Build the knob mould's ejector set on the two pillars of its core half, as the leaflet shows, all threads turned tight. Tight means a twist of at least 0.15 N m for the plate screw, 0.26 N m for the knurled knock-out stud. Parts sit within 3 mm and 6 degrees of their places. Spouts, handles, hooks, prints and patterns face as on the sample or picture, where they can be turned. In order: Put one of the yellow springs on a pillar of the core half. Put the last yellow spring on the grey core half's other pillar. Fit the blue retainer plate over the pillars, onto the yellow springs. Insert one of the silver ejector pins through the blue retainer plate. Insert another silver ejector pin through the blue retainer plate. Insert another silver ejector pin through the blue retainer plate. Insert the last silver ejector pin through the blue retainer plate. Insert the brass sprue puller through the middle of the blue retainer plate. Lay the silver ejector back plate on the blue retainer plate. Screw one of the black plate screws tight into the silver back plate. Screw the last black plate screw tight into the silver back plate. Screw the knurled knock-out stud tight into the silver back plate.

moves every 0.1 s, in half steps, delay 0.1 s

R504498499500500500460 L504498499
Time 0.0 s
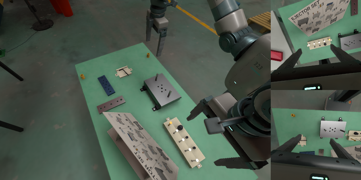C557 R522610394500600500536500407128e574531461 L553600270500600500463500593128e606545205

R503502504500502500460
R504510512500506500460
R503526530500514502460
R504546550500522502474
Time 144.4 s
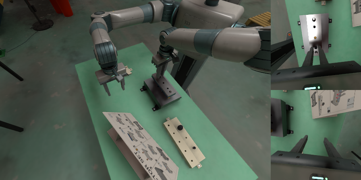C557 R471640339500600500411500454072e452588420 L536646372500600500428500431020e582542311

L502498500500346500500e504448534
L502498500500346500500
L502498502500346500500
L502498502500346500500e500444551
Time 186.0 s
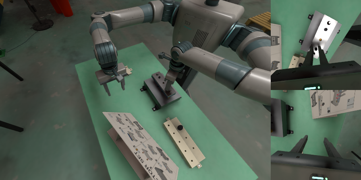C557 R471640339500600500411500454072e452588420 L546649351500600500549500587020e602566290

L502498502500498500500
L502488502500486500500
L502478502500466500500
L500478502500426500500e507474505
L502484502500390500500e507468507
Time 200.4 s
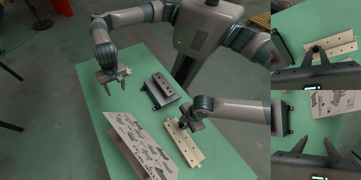C557 R472640339500600500411500454072e452588420 L562666301500600500533500406027e640568283

L459386618500438500500e436416527
L452390636500428500500e417410536
L451396644500424498500e408408542
L450402648502422500500e400402555
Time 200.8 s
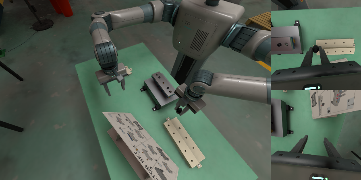C557 R471640339500600500411500454072e452588420 L555648320499600499564500423027e629553288

L448420653502418500500
L447440657502414500500
L449468655502416500500
L451494644502422500500
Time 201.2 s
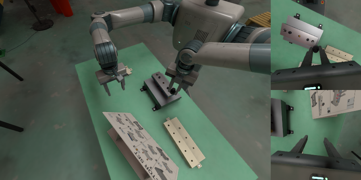C557 R471640339500600500411500454072e452588420 L547638344500600499591500458027e611539299

L461520618502436500500
L470536588500452500500e406482556
L483540554500470500500
L492534528500484502500
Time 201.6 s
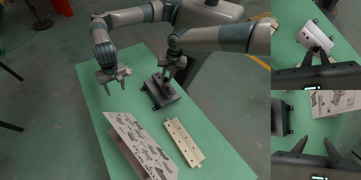C557 R471640339500600500411500454072e452588420 L541642360500600499599499486027e595534309

L498522512
L503512504
hold
L502500502500500500500
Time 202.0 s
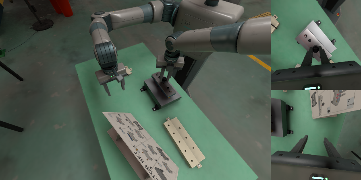C557 R471640339500600500411500454072e452588420 L541645361500600500599500489027e593534310

L502498502
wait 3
L504498499
L504498497
hold
hold
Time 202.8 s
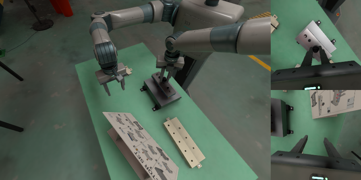C557 R471640339500600500411500454072e452588420 L541645361500600500599500489027e593535310

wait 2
L502500502
L504504501
L504508501
L504510499
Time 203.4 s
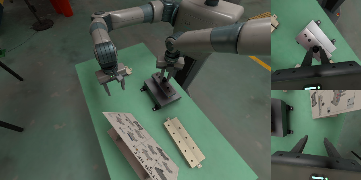C557 R471640339500600500411500454072e452588420 L541646361500600500599500489027e593535310

L502510500
L502510502
L502508502
L502498502
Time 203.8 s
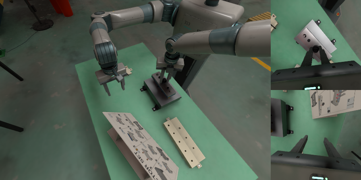C557 R471640339500600500411500454072e452588420 L541647361500600500599500489027e592536310

hold
hold
hold
hold
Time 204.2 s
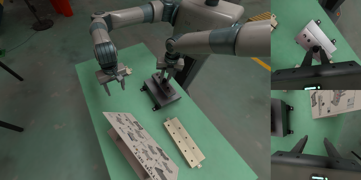C557 R471640339500600500411500454072e452588420 L541647361500600500599500489026e593536310

hold
L502498502500506500500
L500498502500542500500
L500498502502586498500
L500498502502620498500
L500498502502638498500e497552468
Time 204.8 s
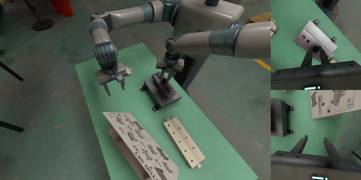C557 R471640339500600500411500454072e452588420 L541647361500600500594500465026e592540307

L500498502500642500500
L500498502500644500500
L500498502500646502500e500548474
L500498502500646500500
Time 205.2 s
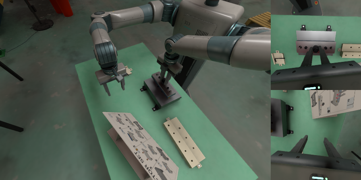C557 R471640339500600500411500454072e452588420 L541647361500600500544500410026e592547303

L500498502500646500500
L500498502500646500500e498544478
L500498502500646500500
L500498502500646502500e499538484
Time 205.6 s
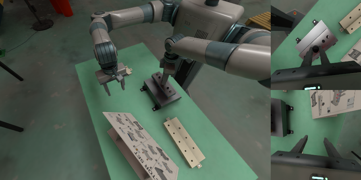C557 R471640339500600500411500454072e452588420 L541647361500600500467500405026e592553300

L500498502502646502500
L500498502502646502500e500536486
L500498502502646500500
L502498502500646502500
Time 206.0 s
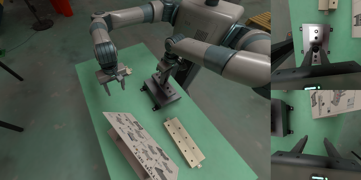C557 R471640339500600500411500454072e452588420 L541647361500600500410500456026e591558297

L502498502500646502500e500536488
L502498502500646502500
L502498502502646500500
L502498502502646500500e500532490
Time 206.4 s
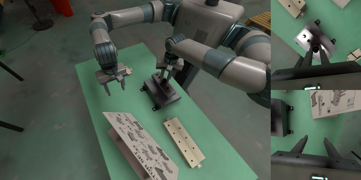C557 R471640339500600500411500454072e452588420 L541647361500600500405500532026e591564296

L502498502502646500500
L502498502500646502500
L502498502500646502500e501530492
L502498502500646502500
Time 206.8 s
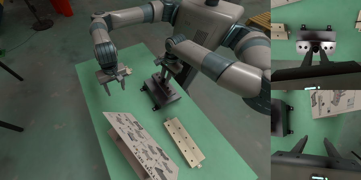C557 R471640339500600500411500454072e452588420 L541647361500600500456500590026e591569294

L500498500502646500500
L500498500502640500500e503526491
L500498502502604500500
hold
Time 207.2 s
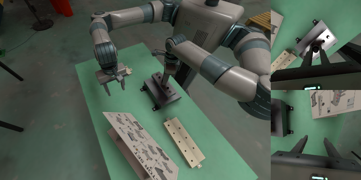C557 R471640339500600500411500454072e452588420 L541647361501600500530500595026e591572293

hold
hold
hold
hold
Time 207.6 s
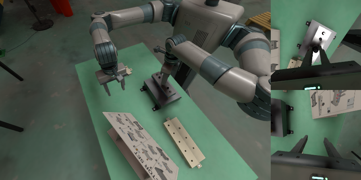C557 R471640339500600500411500454072e452588420 L541647361500600500547500588026e591572293

L501498504500500500510
L501498504500492502500
L500498502500456500500
L502498502500414500500
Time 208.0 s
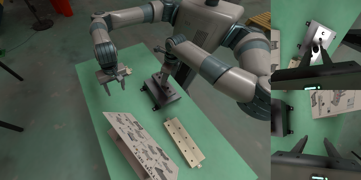C557 R471640339500600500411500454072e452588420 L541647361500600500545500589036e591572294

L504498499500378500500
L502498502500362500500e506478501
L502498502500356500500
L502500502500356500500
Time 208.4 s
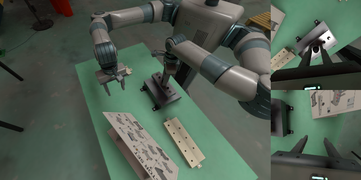C557 R471640339500600500411500454072e452588420 L541647361500600500486500599036e591569294

L502498502500354500500e505474505
L502498502500354500500
L502498502500354500500e503472508
L500498502500354500500
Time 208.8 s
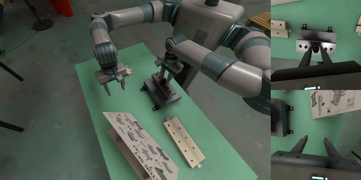C557 R471640339500600500411500454072e452588420 L541647361500600500420500560036e592565295

L500498502500354500500e503470508
L500498502500354500500
L502498502500354500500e504464512
L502498502500354500500
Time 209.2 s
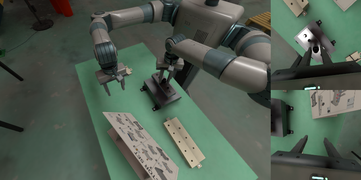C557 R471640339500600500411500454072e452588420 L541647361500600500401500486036e592560297

L502498502500354500500
L502498502500354500500
L502498502500354500500e502468514
L502498502500354500500
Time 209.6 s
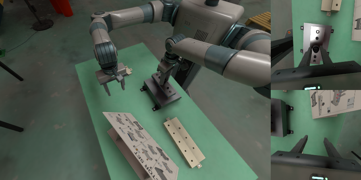C557 R471640339500600500411500454072e452588420 L541647361500600500440500420036e592554299

L500498500500354500500
L502498502500354500500e501464518
L500498500500354500500
L502498502500354498500
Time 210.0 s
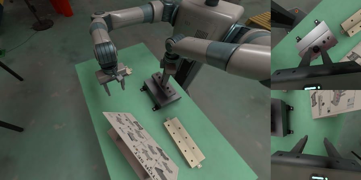C557 R471640339500600500411500454072e452588420 L541647361500600500514500401036e593548302

L502498502500354498500e498458525
L500498502500354498500
L500498500498354500500
L500498500498360500500
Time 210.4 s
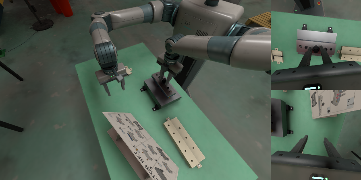C557 R471640339500600500411500454072e452588420 L541647361500600501580500440036e592541306

L502498502500398500500
L502498502500440500500
hold
L502498500500492500464
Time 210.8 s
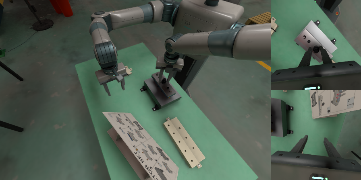C557 R471640339500600500411500454072e452588420 L541647361500600500599500489036e592537308

hold
hold
hold
hold
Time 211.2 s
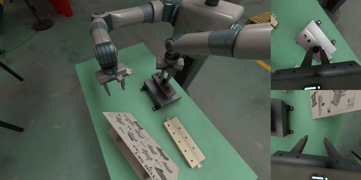C557 R471640339500600500411500454072e452588420 L541647361500600500600500491026e592537308

hold
L500498502500544502500
L500498502500588502500e501528480
L500498502500624502500
L500498502500640502500
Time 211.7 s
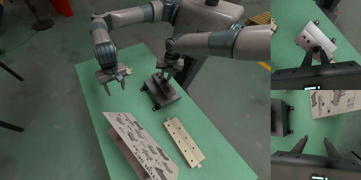C557 R471640339500600500411500454072e452588420 L541647361500600500594500467026e592540307

L500498502500646502500
L498498502500648502500e501550471
L498498502500648502500
L498498502502648502500
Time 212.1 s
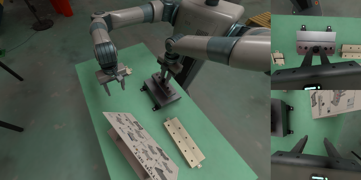C557 R471640339500600500411500454072e452588420 L541647361500600500545500411026e592547303

L498498502502648502500e502544477
L498498502502648502500
L498498502502648502500
L498498502502648502500e503542479
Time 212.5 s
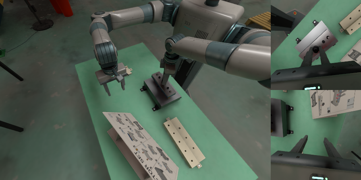C557 R471640339500600500411500454072e452588420 L541647361500600499468500405026e592553300

L498498502502648502500
L499498504502648502500
L499498504502648502500e501540484
L499498504502648500500
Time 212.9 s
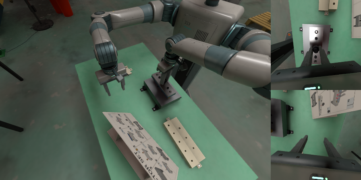C557 R471640339500600500411500454072e452588420 L541647361500600500411500455026e592559297

L501498504502648500500
L501498504502648500500e498540488
L501498504502648500500
L501498504502648500500e498534490
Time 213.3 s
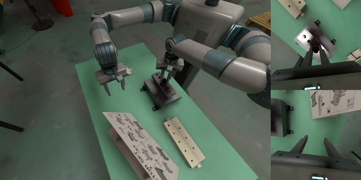C557 R471640339500600500411500454072e452588420 L541647361500600500405500532026e592564295

L501498504500648500500
L501498504500648502500
L501498504500648502500e499532492
L501498504500648502500
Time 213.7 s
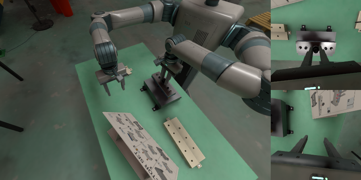C557 R471640339500600500411500454072e452588420 L541648361500600500455500590026e591569294

L500498502500646502500
L500498502500640500500e501528492
L500498502502602500500
L500498502502560500500
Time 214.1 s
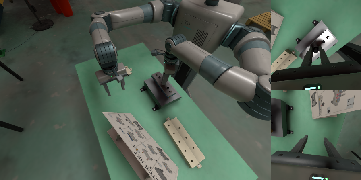C557 R471640339500600500411500454072e452588420 L541648361500600500531500595026e590573294

hold
hold
hold
hold
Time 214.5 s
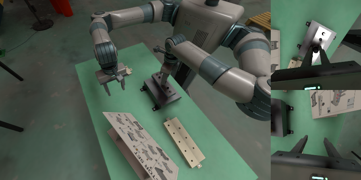C557 R471640339500600500411500454072e452588420 L541648361500600500547500588026e590573294

L500498502500500502510
L500498502500492502500
L502498502500456500500
L504498501502414500500e506488501
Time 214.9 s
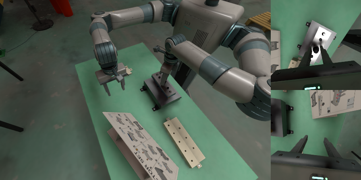C557 R471640339500600500411500454072e452588420 L540647361500600500545500589036e591573293

L504498501502378500500
L502498502500362500500
L502498502500356500500e505476503
L502500502500354498500
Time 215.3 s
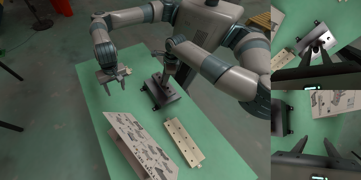C557 R471640339500600500411500454072e452588420 L541647361500600500486500599036e591570294

L502498502500354500500
L502498502500354500500e505470505
L502498502500354500500
L502498502500354500500
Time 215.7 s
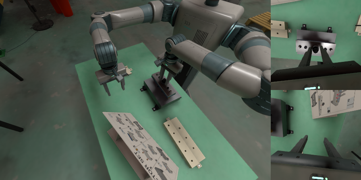C557 R471640339500600500411500454072e452588420 L541648361500600500420500560036e591565295

L502498502500354500500e503474508
L500498502500354500500
L500498500500354500500e504470510
L502500502502354500500
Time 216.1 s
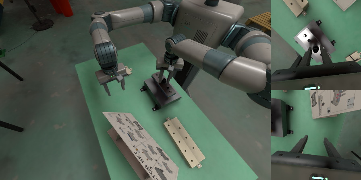C557 R471640339500600500411500454072e452588420 L541647361500600500401500486036e592560297

L502498502500354500500
L502498502500354500500e504468510
L502498502500354500500
L502498500500354500500e504462513
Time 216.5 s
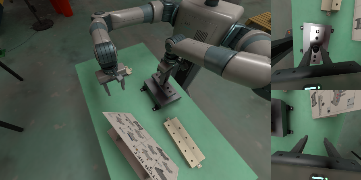C557 R471640339500600500411500454072e452588420 L541647361500600500440500420036e592555299

L502498500500354500500
L502498500500354500500
L502498502500354500500e501464518
L502498502500354500500
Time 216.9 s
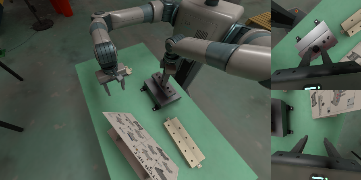C557 R471640339500600500411500454072e452588420 L541647361500600500514500401036e592549301

L502498502500354500500
L502498502500354500500e498460525
L502498502500354498500
L502498502500360500500
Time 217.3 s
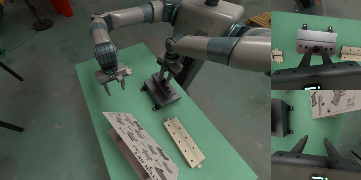C557 R471640339500600500411500454072e452588420 L541647361500600500580501440036e592542305

L500498500500398500500
L502498500500440500500
hold
L502500502500492500464
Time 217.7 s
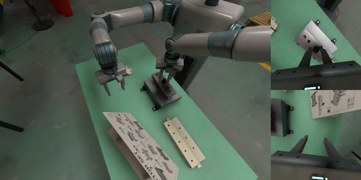C557 R471640339500600500411500454072e452588420 L541647361500600500599500489036e592539308

hold
hold
hold
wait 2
L500498502500544500500e501514492
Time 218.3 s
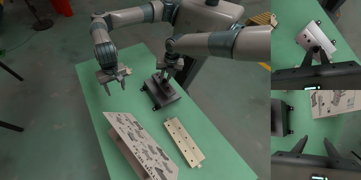C557 R471640339500600500411500454072e452588420 L541647361500600500600500491026e592539308

L500500502500588502500
L500500502500626502500
L500500502500640502500e499546472
L498500502500646502500
